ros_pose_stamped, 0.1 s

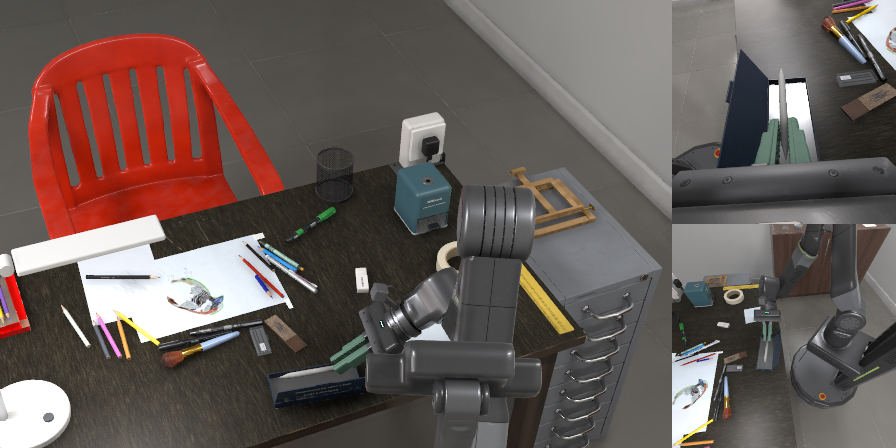R 294 291 811, -47 65 -59, 81 59 1, 9. Camera -790 -95 2129, 71 26 -65, 37 -93 3
pose: {position: {x: 0.2942, y: 0.2910, z: 0.8108}, orientation: {x: -0.403, y: -0.796, z: -0.207, w: 0.401}}
gripper: {position: 0.0089}

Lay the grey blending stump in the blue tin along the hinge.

pose: {position: {x: 0.2942, y: 0.2910, z: 0.8080}, orientation: {x: -0.404, y: -0.794, z: -0.209, w: 0.403}}
gripper: {position: 0.0001}
